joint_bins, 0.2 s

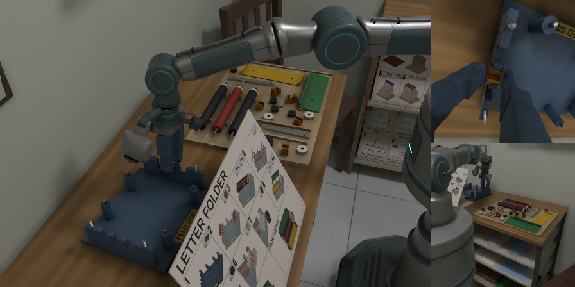R joints -25 80 26 8 71 25, 739 362 71, -1 14 -99, 5 99 14, 27. Torso joints 245. Base. Camera 325 1044 816, 29 -70 -65, -93 -36 -3

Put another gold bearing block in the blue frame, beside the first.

128 123 128 128 133 129 77 128 128 128 128
